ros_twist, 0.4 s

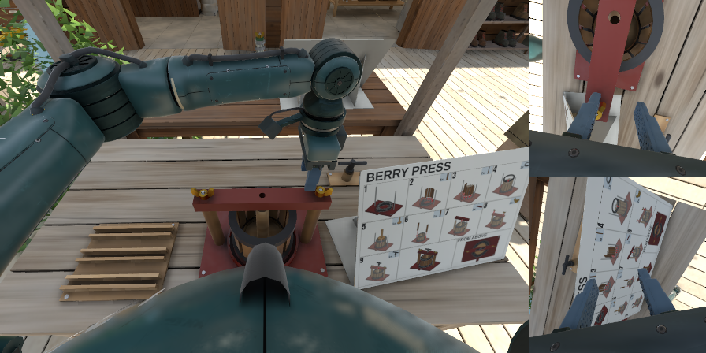R 336 -460 343, 35 0 -94, -77 -57 -29, 52. L 404 -89 246, 0 0 -100, 100 2 0, 44. Base. Head 0 49. Camera 107 0 578, 66 0 -75, 0 -100 0

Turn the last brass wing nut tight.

right_twist: {linear: {x: 0.000, y: 0.000, z: 0.000}, angular: {x: 0.00, y: 0.00, z: 0.00}}
right_gripper: {position: 0.052}
left_twist: {linear: {x: 0.036, y: -0.067, z: -0.002}, angular: {x: 0.00, y: 0.00, z: 0.00}}
left_gripper: {position: 0.044}
cmd_vel: {linear: {x: 0.000, y: 0.000}, angular: {z: 0.000}}
head: {pan: 0.00, tilt: 0.00}
